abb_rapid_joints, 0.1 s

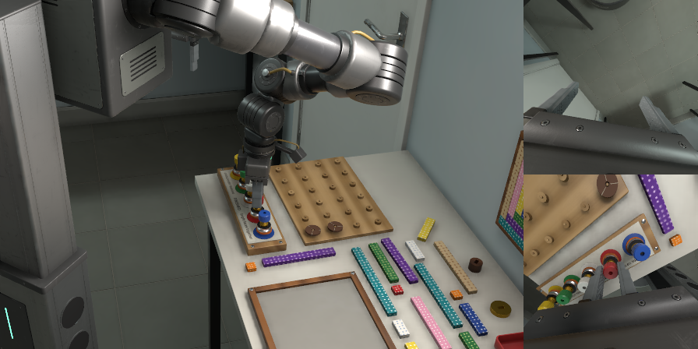R joints 57 40 -104 115 -67 -38 48, 323 -251 76, 0 0 -100, -92 -38 0, 24. L joints 38 -6 -6 65 -3 -103 11, 633 172 171, 0 0 -100, 0 100 0, 110. Torso joints 888. Camera -801 -832 1010, 73 37 -57, 48 -88 3
T_ROB_R: MoveAbsJ [56.7,39.8,-103.7,114.9,-66.8,-37.6,47.9], vmax, fine, tool0;
T_ROB_R: g_MoveTo 24.4;
T_ROB_L: MoveAbsJ [38.4,-5.6,-6.0,64.5,-2.9,-103.3,11.1], vmax, fine, tool0;
T_ROB_L: g_MoveTo 110.0;
Set_torso [888.3];

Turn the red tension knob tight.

T_ROB_R: MoveAbsJ [55.8,40.0,-101.9,114.8,-68.3,-37.5,77.8], vmax, fine, tool0;
T_ROB_R: g_MoveTo 0.0;
T_ROB_L: MoveAbsJ [38.5,-5.7,-6.0,64.6,-2.9,-103.5,11.1], vmax, fine, tool0;
Set_torso [886.8];
